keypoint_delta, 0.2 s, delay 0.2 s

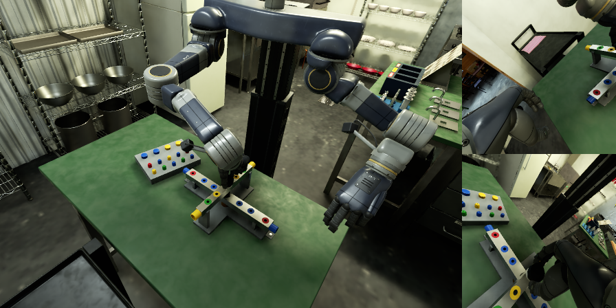R 23 549 540, 0 100 0, 27 0 96, 34, tips 14 20 124, 24 68 126, 7 70 126, -10 41 66, -22 39 60. L 277 468 349, -1 100 0, 75 1 66, 37, tips 15 -21 125, 23 -72 125, 6 -73 125, -10 -40 66, -21 -39 60. Base. Camera 1527, 4 64 77, 100 -6 0

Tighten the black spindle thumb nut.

R501500500485501528513501468t502521496i498490497m499489496r500500495l501501496 L500500500500501499500501499t500501500i500500500m500500500r500500500l500500500 B500500500
